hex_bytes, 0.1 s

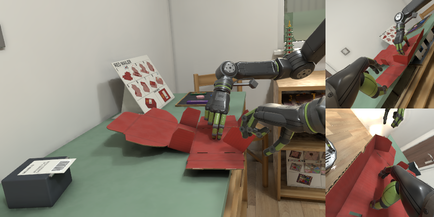R 163 334 908, -20 98 4, -30 -2 -95, 78, tips 14 0 124, 23 93 125, 7 93 126, -10 40 66, -22 39 59. L 199 255 598, -37 84 39, 51 54 -67, 45, tips 15 -17 124, 24 -77 125, 6 -76 126, -10 -40 66, -22 -39 60. Base. Camera 1132, -2 25 97, 100 10 0

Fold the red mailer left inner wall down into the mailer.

8047FD7FD7FF7F980030F8008008008087EC8018008008008008008008008008008198C187D87F7DE73D88F800800800800800800800800800800800800800800800800800800
